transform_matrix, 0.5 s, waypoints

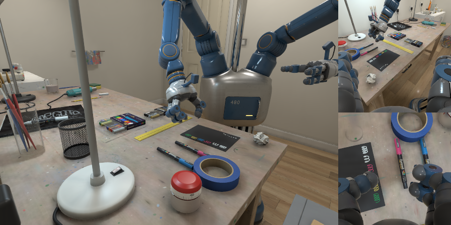R 552 -327 102, 51 31 -80, 53 -85 1, 44, tips 0 -34 108, 15 33 109, -15 33 109. L 450 58 232, -6 -99 -14, -100 5 7, 115, tips 0 72 116, 15 -71 117, -15 -71 117. Camera 1102 -404 304, -94 2 -33, 2 100 2
right matrix: 0.677 0.533 0.508 0.552 0.433 -0.846 0.312 -0.327 0.596 0.009 -0.803 0.102; gripper: 0.044; thumb: 0.000 -0.034 0.108; index: 0.015 0.033 0.109; middle: -0.015 0.033 0.109
left matrix: 0.059 -0.996 -0.062 0.450 -0.146 0.053 -0.988 0.058 0.988 0.067 -0.142 0.232; gripper: 0.115; thumb: 0.000 0.072 0.116; index: 0.015 -0.071 0.117; middle: -0.015 -0.071 0.117

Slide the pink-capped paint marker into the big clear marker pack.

right matrix: 0.707 0.535 0.462 0.575 0.449 -0.845 0.292 -0.311 0.546 0.001 -0.838 0.089
left matrix: 0.058 -0.996 -0.063 0.450 -0.145 0.054 -0.988 0.058 0.988 0.067 -0.142 0.232
